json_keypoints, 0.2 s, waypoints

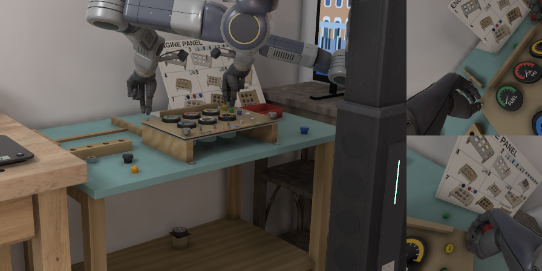R 578 -158 93, -1 2 -100, 94 -33 -1, 19, tips 15 29 124, 24 62 126, 6 63 125, -10 43 56, -22 42 51. L 577 163 109, 1 0 -100, -94 34 0, 4, tips 15 -37 125, 23 -56 125, 6 -56 125, -10 -40 66, -21 -39 60. Base. Camera -844 1020 500, 77 -58 -27, -60 -80 1
{"right": {"points": [579.5, -159.8, 213.4, 560.1, -151.3, 93.7, 596.7, -164.1, 93.2], "thumb": [15.2, 28.7, 124.5], "index": [23.9, 62.2, 125.8], "middle": [6.2, 62.7, 125.1], "ring": [-9.9, 43.2, 55.7], "little": [-21.9, 41.6, 50.6]}, "left": {"points": [576.4, 162.5, 229.3, 566.0, 166.8, 109.3, 588.3, 158.7, 109.4], "thumb": [15.2, -37.2, 124.7], "index": [23.4, -55.8, 125.1], "middle": [6.0, -56.1, 125.2], "ring": [-9.8, -40.0, 66.1], "little": [-21.4, -39.0, 59.7]}, "base": [0.0, 0.0, 0.000]}

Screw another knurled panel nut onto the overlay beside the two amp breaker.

{"right": {"points": [580.0, -160.2, 212.8, 567.2, -154.1, 93.0, 590.5, -162.2, 92.6], "thumb": [15.3, 29.7, 124.5], "index": [23.8, 61.2, 125.8], "middle": [6.2, 61.6, 125.1], "ring": [-10.0, 43.3, 55.3], "little": [-21.5, 41.6, 50.7]}, "left": {"points": [584.9, 181.0, 225.6, 564.9, 190.2, 105.5, 606.1, 172.3, 105.7], "thumb": [15.2, -23.2, 123.7], "index": [23.4, -69.8, 125.1], "middle": [6.0, -70.1, 125.2], "ring": [-9.8, -40.1, 66.4], "little": [-21.6, -39.0, 59.7]}}
